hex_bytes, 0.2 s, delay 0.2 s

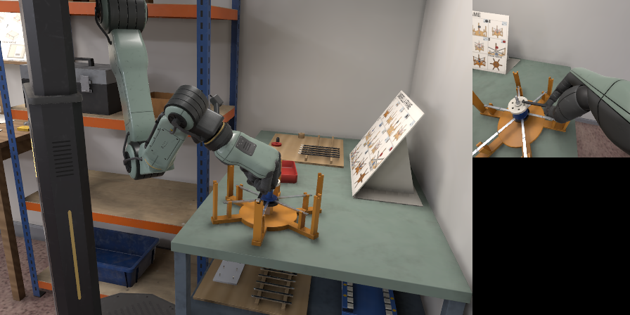R 74 346 826, 20 88 44, 92 -2 -39, 0, tips 20 46 148, 22 67 150, 8 54 76, -13 51 67. Base. Camera 470, 1 32 95, 100 -3 0

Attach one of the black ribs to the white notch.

7F4803813800800800FFF800800800800800800800800800800800800800800800
